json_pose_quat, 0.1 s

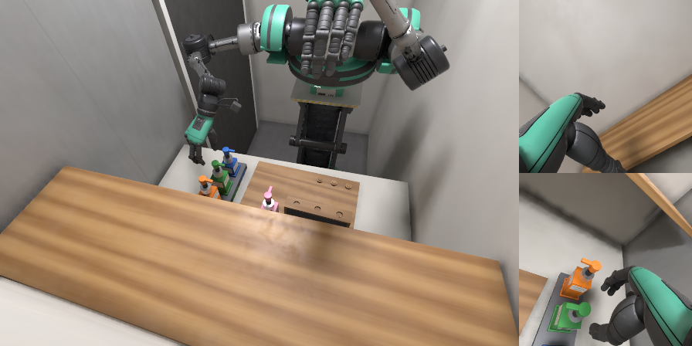R 481 -333 225, 0 0 -100, 95 -31 0, 55, tips 15 12 125, 23 82 126, 6 82 126, -10 40 66, -21 39 59. L 583 2 624, 50 0 -87, -87 0 -50, 96, tips 15 12 123, 21 -106 124, 4 -106 125, -13 -107 122, -28 -104 102. Base. Camera 980 46 855, -57 -23 -78, -28 96 -8
{"right": {"position": [0.481, -0.333, 0.225], "rotation": [0.000, 0.809, 0.587, -0.002], "gripper": 0.055, "thumb": [0.015, 0.012, 0.125], "index": [0.023, 0.082, 0.126], "middle": [0.006, 0.082, 0.126], "ring": [-0.010, 0.040, 0.066], "little": [-0.021, 0.039, 0.059]}, "left": {"position": [0.583, 0.002, 0.624], "rotation": [0.181, -0.685, 0.682, -0.181], "gripper": 0.096, "thumb": [0.015, 0.012, 0.123], "index": [0.021, -0.106, 0.124], "middle": [0.004, -0.106, 0.125], "ring": [-0.013, -0.107, 0.122], "little": [-0.028, -0.104, 0.102]}, "base": [0.000, 0.000, 0.000]}

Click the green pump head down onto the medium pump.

{"right": {"position": [0.481, -0.354, 0.242], "rotation": [0.000, 0.809, 0.588, -0.001], "gripper": 0.058, "thumb": [0.015, 0.009, 0.125], "index": [0.023, 0.085, 0.126], "middle": [0.006, 0.085, 0.126]}}
